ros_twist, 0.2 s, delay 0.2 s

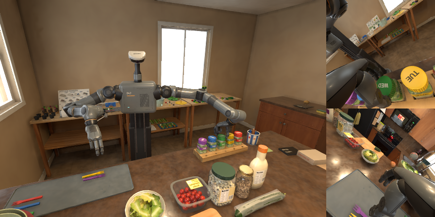R 521 -216 204, 1 1 -100, 94 35 1, 70, tips 17 3 124, 27 90 125, 6 90 125, -13 40 67. L 327 615 140, 0 -1 -100, 84 55 0, 56, tips 17 -7 124, 27 -80 125, 6 -79 125, -13 -42 57. Base. Camera 1322 39 701, -94 12 -32, 13 99 1

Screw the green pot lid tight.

right_twist: {linear: {x: 0.000, y: 0.000, z: 0.000}, angular: {x: 0.00, y: 0.00, z: 0.00}}
right_gripper: {position: 0.070}
right_thumb: {thumb_x: 0.000, thumb_y: 0.000, thumb_z: 0.000}
right_index: {index_x: 0.000, index_y: 0.000, index_z: 0.000}
right_middle: {middle_x: 0.000, middle_y: 0.000, middle_z: 0.000}
right_ring: {ring_x: 0.000, ring_y: 0.000, ring_z: 0.000}
left_twist: {linear: {x: 0.002, y: -0.002, z: 0.000}, angular: {x: 0.00, y: 0.04, z: 1.87}}
left_gripper: {position: 0.071}
left_thumb: {thumb_x: 0.000, thumb_y: -0.014, thumb_z: 0.000}
left_index: {index_x: -0.001, index_y: 0.012, index_z: 0.001}
left_middle: {middle_x: 0.000, middle_y: 0.000, middle_z: 0.000}
left_ring: {ring_x: 0.001, ring_y: 0.005, ring_z: 0.018}
cmd_vel: {linear: {x: 0.000, y: 0.000}, angular: {z: 0.00}}
